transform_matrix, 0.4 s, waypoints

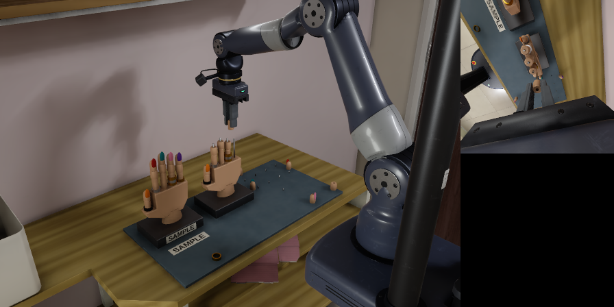R 584 14 267, 0 1 -100, 100 -5 0, 16. Base. Camera -308 746 745, 69 -56 -45, -64 -77 -3
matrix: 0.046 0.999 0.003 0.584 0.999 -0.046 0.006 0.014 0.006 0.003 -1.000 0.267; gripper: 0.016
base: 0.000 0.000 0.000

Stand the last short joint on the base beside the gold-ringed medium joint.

matrix: -0.008 1.000 -0.001 0.581 1.000 0.008 0.001 0.006 0.001 -0.001 -1.000 0.258; gripper: 0.000
